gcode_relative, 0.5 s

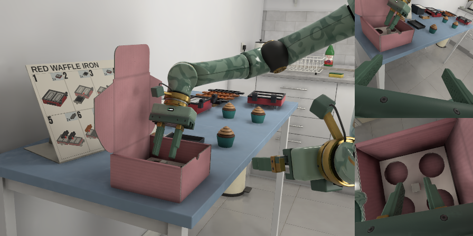R 578 -64 78, 13 48 -87, 96 -29 -1, 36. L 314 181 167, 40 -86 -32, -90 -43 3, 110. Base. Camera 428 838 391, 13 -96 -24, -99 -14 3

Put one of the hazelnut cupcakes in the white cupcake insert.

T1 G91 G1 X-29.9 Y3.5 Z75.3 A1.0 B1.0 C-12.8 S36.0
T2 G91 G1 X52.2 Y-25.9 Z72.3 A-5.7 B-3.3 C7.7 S110.0
